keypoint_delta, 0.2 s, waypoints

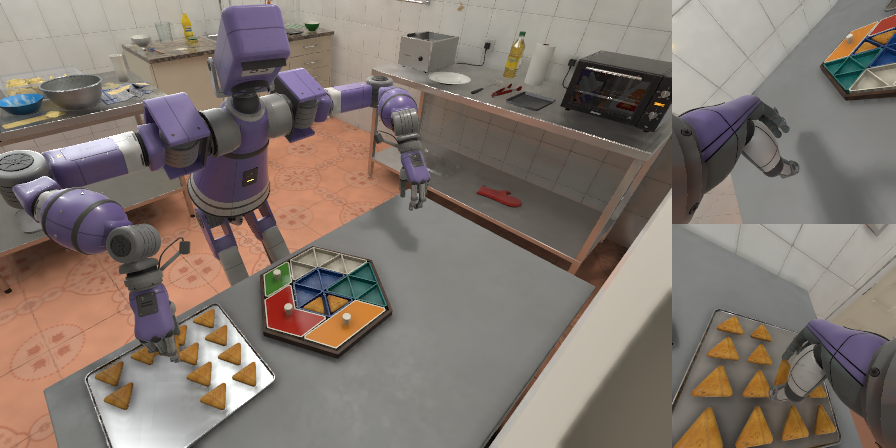R -313 645 416, 5 100 2, 32 0 -95, 30, tips 15 14 124, 16 75 125, 6 44 67, -10 41 59. L 226 594 877, 0 100 0, -36 0 93, 50, tips 15 -15 125, 24 -79 126, 7 -79 125, -10 -40 66. Base. Camera 1602, 1 62 79, 100 -2 0

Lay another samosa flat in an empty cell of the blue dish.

R532490525513498492513498524t499507500i500495499m500500499r500501499 L500500500501500495498500504t500500500i500500500m500500500r500500500 B500500500
